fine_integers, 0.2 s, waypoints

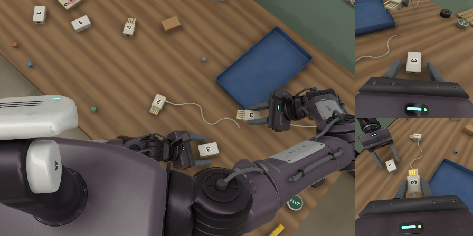R 437 -361 100, 3 69 -72, 100 -5 0, 34. L 334 -225 23, 24 -74 -63, -95 -31 0, 70. Base. Camera -19 -172 1321, 33 3 -94, 10 -99 1
43684,-36121,10025,-18203,-17338,-7368,3386,33360,-22537,2268,19832,-14393,9529,7005,0,0,0

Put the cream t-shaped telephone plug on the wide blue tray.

46342,-35945,10694,-19806,-15950,-8016,0,33143,-21671,4477,19830,-14402,9542,7005,6,-16,2
